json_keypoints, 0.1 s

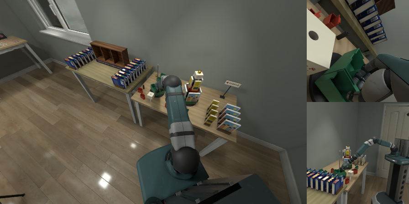R 774 -177 93, 17 -35 -92, 98 17 12, 16, tips 15 29 124, 21 61 125, 4 61 125. Base. Head -19 50. Camera 13 148 873, 60 -21 -77, -32 -95 0
{"arm": {"points": [753.9, -135.0, 203.9, 756.6, -179.9, 91.2, 792.0, -173.7, 95.4], "thumb": [15.2, 29.5, 124.4], "index": [21.5, 60.6, 125.1], "middle": [3.8, 60.8, 124.7]}, "base": [0.0, 0.0, 0.000], "head": [-0.327, 0.878]}

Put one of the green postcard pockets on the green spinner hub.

{"arm": {"points": [754.0, -134.9, 214.8, 741.4, -182.6, 100.3, 807.3, -171.1, 108.1], "thumb": [15.2, 15.5, 124.4], "index": [21.4, 77.9, 125.0], "middle": [3.8, 77.3, 124.7]}, "base": [-0.2, 0.0, 0.000], "head": [-0.328, 0.878]}
